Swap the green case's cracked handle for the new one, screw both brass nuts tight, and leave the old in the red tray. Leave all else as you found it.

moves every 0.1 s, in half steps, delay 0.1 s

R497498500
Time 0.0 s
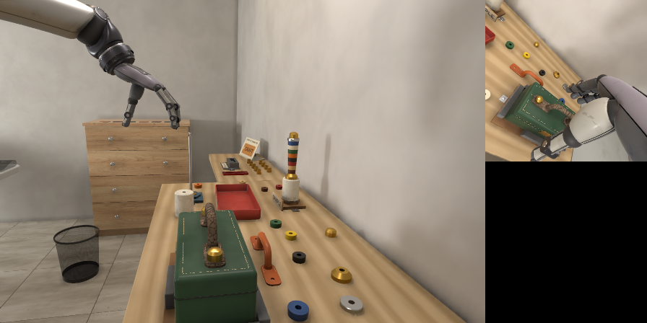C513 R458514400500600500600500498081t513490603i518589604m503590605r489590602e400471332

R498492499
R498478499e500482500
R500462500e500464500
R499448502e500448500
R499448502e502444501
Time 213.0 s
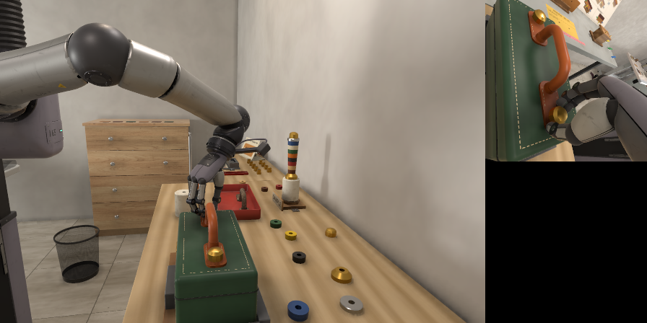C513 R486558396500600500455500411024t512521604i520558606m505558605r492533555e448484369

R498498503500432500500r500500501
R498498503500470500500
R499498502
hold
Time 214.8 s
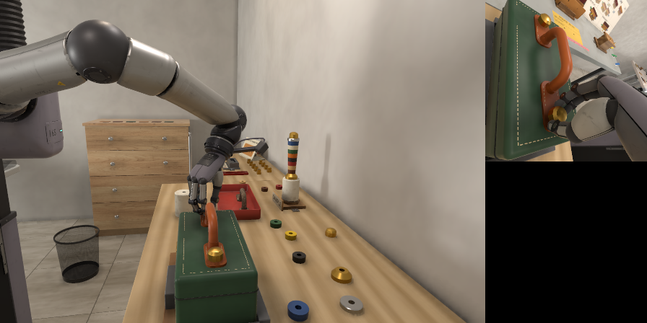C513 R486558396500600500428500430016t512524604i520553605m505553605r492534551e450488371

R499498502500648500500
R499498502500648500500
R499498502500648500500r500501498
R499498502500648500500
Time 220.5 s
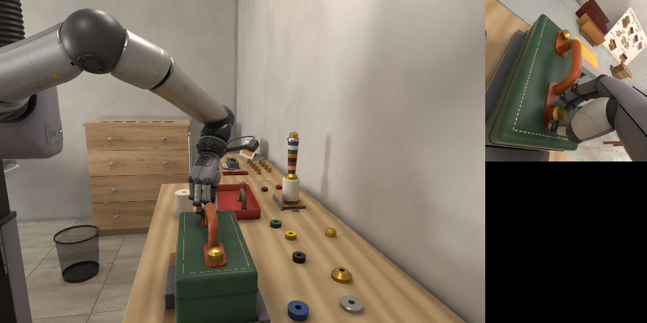C513 R486558396500600501454501411017t512524604i520553606m505553605r492534552e448483371

R499498502499646502500t503521493i498488496m499492496r500500498
R499498502499646502500t504522492m500491496r500500498
R497498500500646500500r500500498
R497498500500646500500r500501498
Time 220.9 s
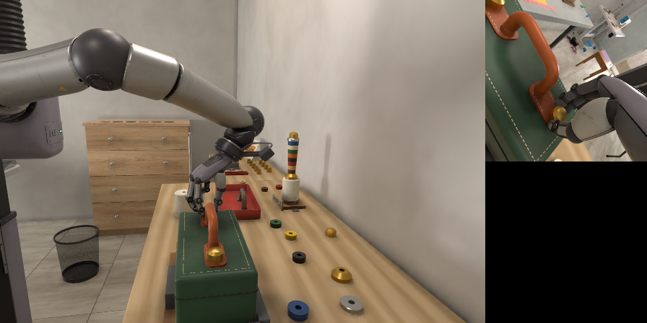C513 R486558396500600500404500473016t512524604i521553606m505553605r492534549e450489370

R497498500500648500500
R499498502500648500500
R499498502500648500500
R497498500502648501500i497487495r499501499
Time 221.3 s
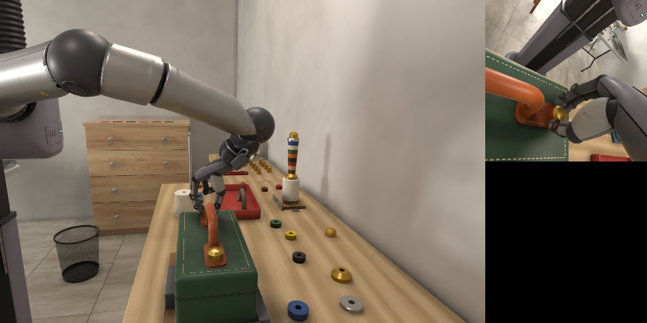C513 R486558396501600500415501552016t512525604i521553606m506553605r492535548e445490358

R497498500502650501500
R497498500502650501500
R499498502500650500500
R499498502501648498500
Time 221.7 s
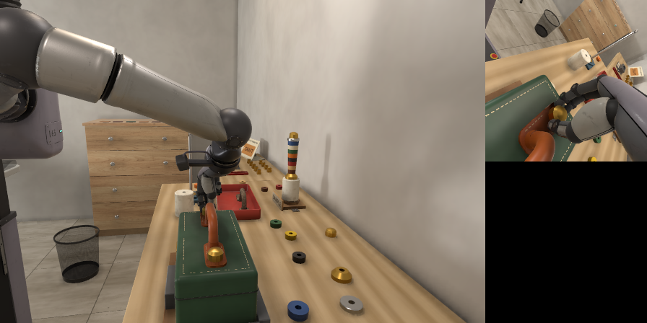C513 R486558396499600499482501598016t512525604i521553606m506554605r491536547e433487342

R498498503501646498500
R498498503502636497500e453410497
R498498503504596498500
R499496502504554498500t508521493m499489496r500501500
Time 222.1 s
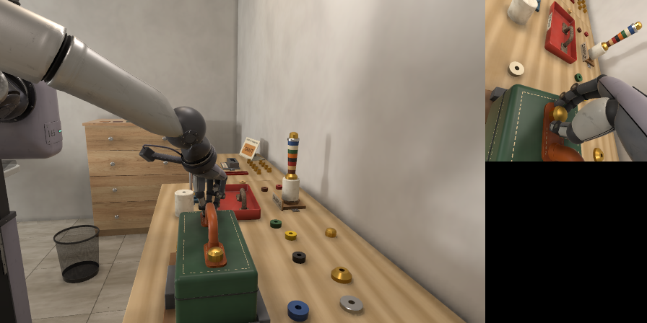C513 R486558396499600499554501584016t509525604i521552605m506554605r491536547e425476339

Rt509515496i498491497m499492497
Rt510517495i498490497
Rt509519493i498489496m499491496
Rt508522493i497488496m499490496
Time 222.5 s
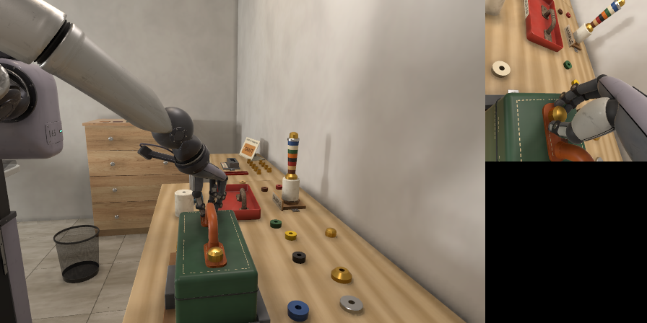C513 R486558396500600500561500579017t511524604i521553606m505554605r491537547e424473340

Rt508522492i497487495
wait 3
R496496502
hold
hold
Rt509522492i497486495
hold
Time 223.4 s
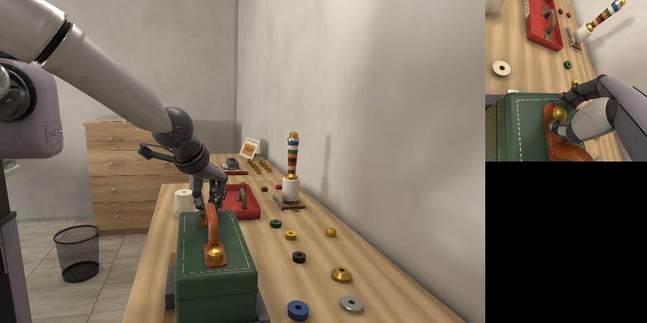C513 R486558396500600500561500579016t511524604i521553606m505554605r491537547e424473340

hold
R497496500500498500500t505512497i499493498m500495498
R497496500500494500500t499500500i501500500m500499500
R499496502500488500500t500499500i500501500m500501500
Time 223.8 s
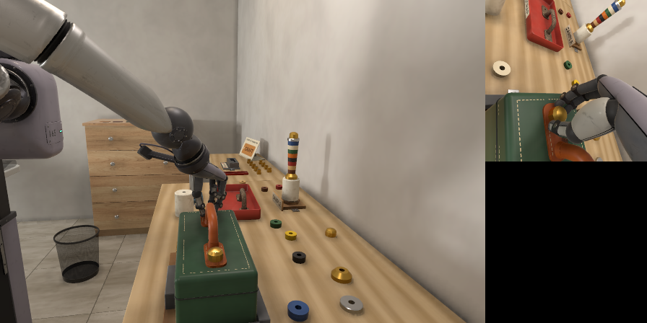C513 R486558396500600500561500580017t511524604i521553606m505554605r491537547e424474339

R498496503500480500500t500497500i500503500m500503500
R499498502500454500500t501497500i499503500m500503500
R497498500500426500500
R498498499501406498500m500501500
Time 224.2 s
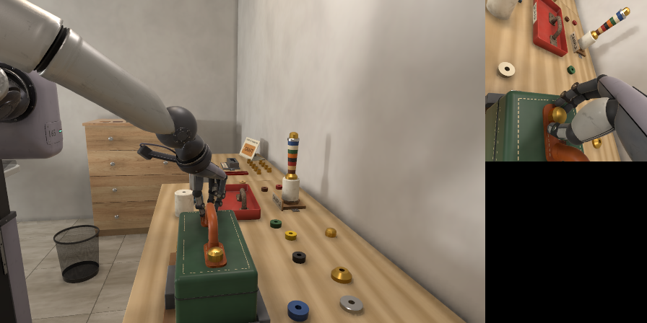C513 R486558397499600500547501588024t511521605i520557606m505557605r491537547e425481336

R500498500501400498500t501500500i500501500r500499503
R499498502503426500500r501497505
R499498504503456500500r501498505
Rt501501500r500499504
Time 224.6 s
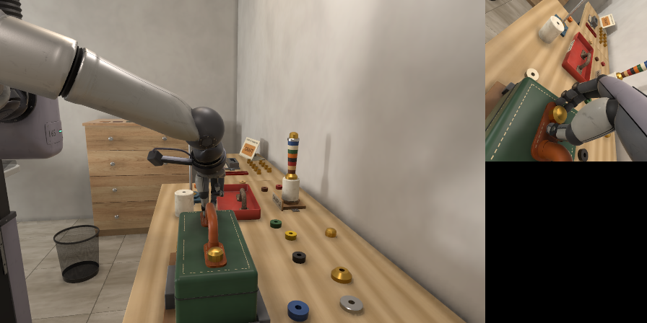C513 R486558396500600500501500600025t512520605i520558606m505558605r492534551e430487339

Ri500500499r500500503
Rr500500503
hold
Rt500505500i500495500m500495500
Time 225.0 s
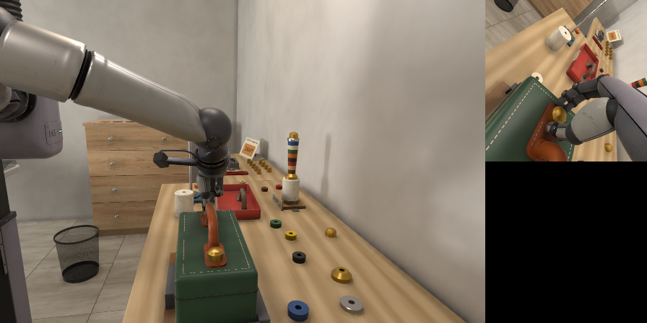C513 R486558396500600501496499600024t512521605i520558605m505558605r492534555e430487339

Ri500496500
Rt500501500i500496500m500495500
Rt500503499i499500500m500499499
Rt501511497i499496499m500495498r500500499
Rt502519494i499493497m500492496r500500497
Rt503523492i499490497m500490496
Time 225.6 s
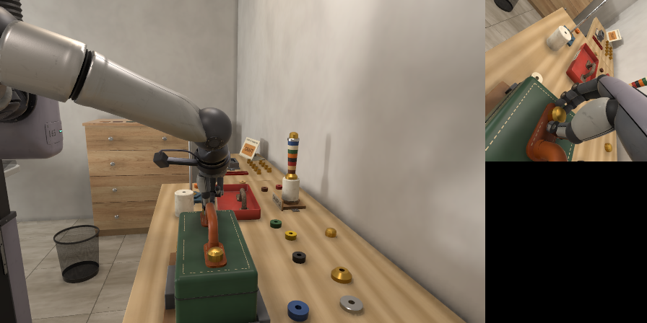C513 R486558396500600500496500600018t512523604i520554605m505554605r492534555e430487339

hold
R498496503498522499500t503521493r500500498
R496498502498558499500m499490496r500500498
R496498502498594499500r500500498
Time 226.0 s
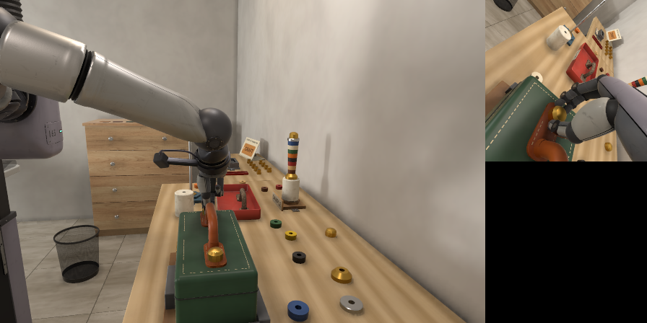C513 R486558396500600500502500600017t512524604i520554605m506554605r492534552e429487338

R498498503500614500500e461432492
R500498503503600500500t506521493m500488495r500500498
R500496503503566500500t507517495i498494498m500490496
R500496503503532500500t509514496i498496498m500491496r500501498
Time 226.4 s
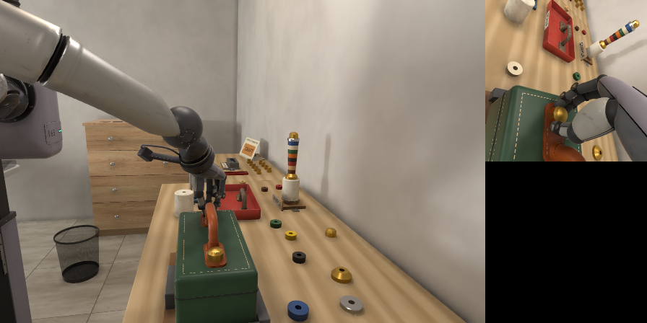C513 R486558396500600499554501584015t508525604i521552605m505555605r492534549e424476338

Rt509516495i498495498m499490496
Rt510519494i498493498m499489496r500501499
Rt511521493i498492498m499488495r500501499
R499496502t508516495i498494498m500491496
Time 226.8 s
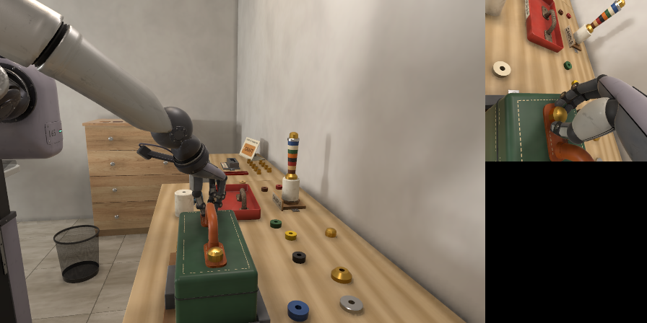C513 R486558396500600500561500579015t508525604i520553605m505554605r492535548e424474339

Rt503505499i499498499m500497499
R499494502t500499500i500501500m500501500r500499501
R499492502t500498500i500502500m500502500
R499488502500494500500t500497500i500503500m500503500
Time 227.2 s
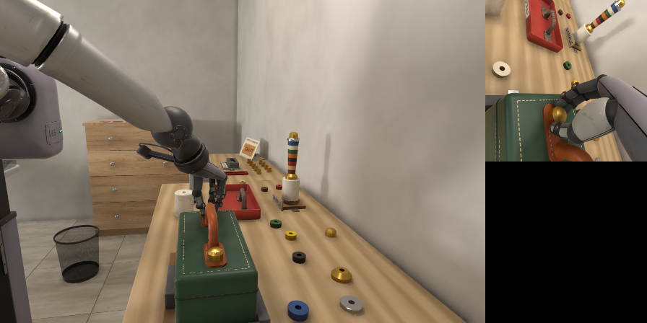C513 R486557396500600500561500579020t508523604i521555605m505556606r492535548e424474339

R499478502500460500500t500496500i500504500m500504500
R499464502500418500500t502488500i500512500m500511500r500499503
R498440496500386500500t503489500r500499505
R495418497500370500500t504492500r500499505
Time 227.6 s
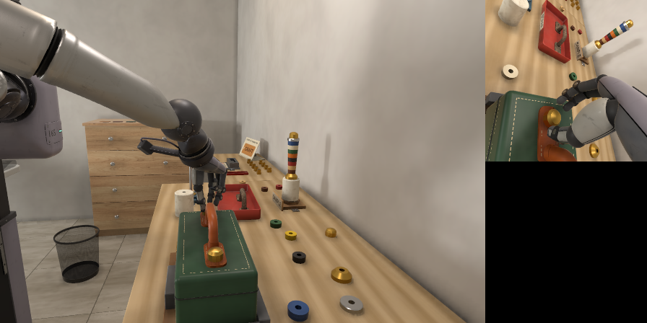C513 R486553396499600499531501595039t509514604i521565605m505565606r492534551e424482336

R486404500503366500500i499503500r500500504
R474400502503364500500
R462404498502364501500
R452410495502364501500r500500501
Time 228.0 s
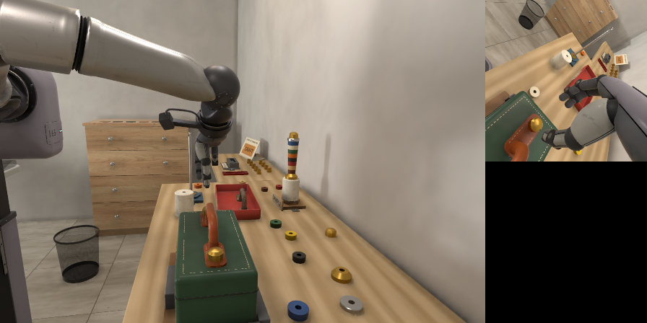C513 R483538396501600500458501591045t512510604i520568605m505568606r492534555e431481342

R441418493499364502500
R434426490499364502500
R436438490497364500500
R443452491497372500500
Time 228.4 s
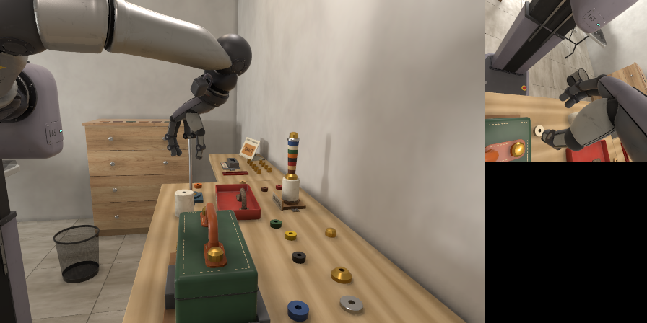C513 R474525394500600501407500537045t512510604i520568605m505568606r492534555e435477349

R462468495497406500500
hold
hold
hold
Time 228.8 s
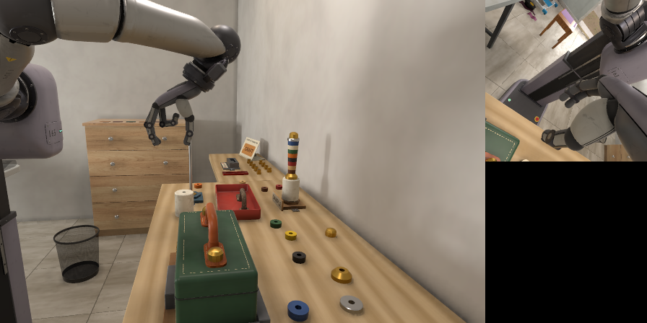C513 R469522393500600500400500497045t512510604i520568605m505568606r492534555e436474351

R497498500500498500500
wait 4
R499500502
hold
R499502502
hold
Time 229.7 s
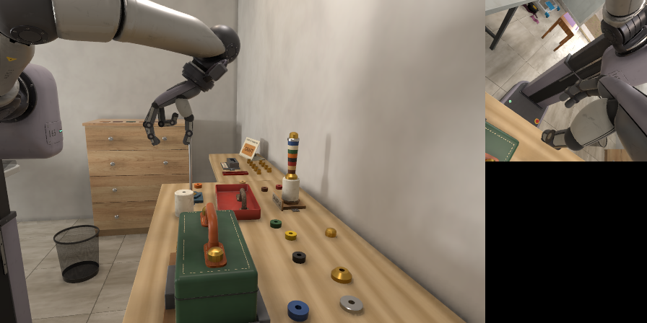C513 R469522393500600500400500496045t512510604i520568605m505568606r492534555e436474351

hold
hold
hold
hold
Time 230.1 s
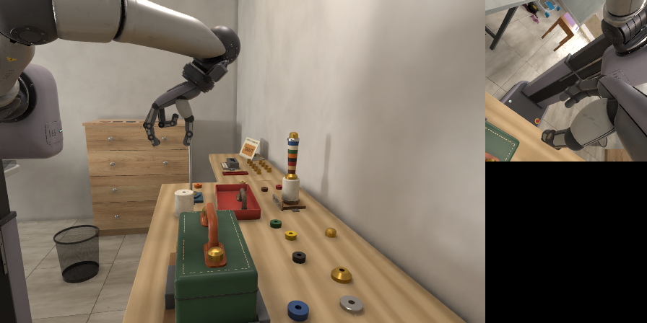C513 R469522393500600500400500496045t512510604i520568605m505568606r492534555e436474351

hold
hold
hold
hold
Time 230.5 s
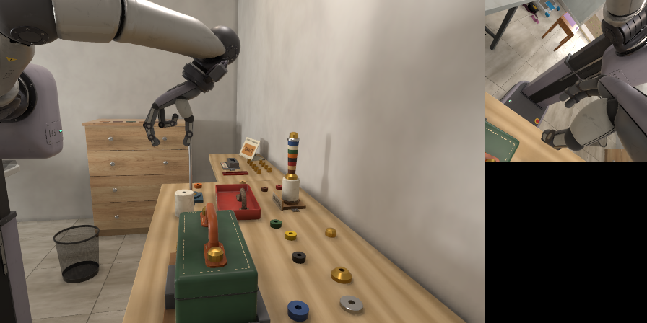C513 R469522393500600500400500496045t512510604i520568605m505568606r492534555e436474351

hold
hold
hold
hold
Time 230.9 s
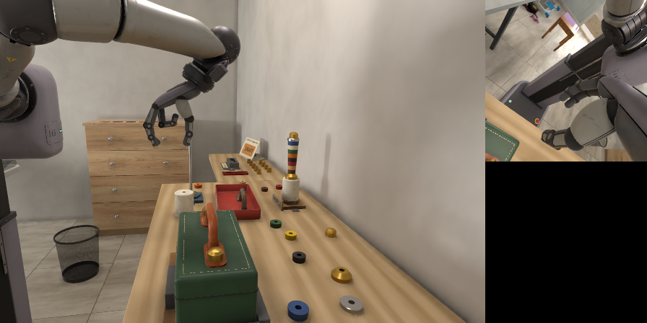C513 R469522393500600500400500496045t512510604i520568605m505568606r492534555e436474351

done
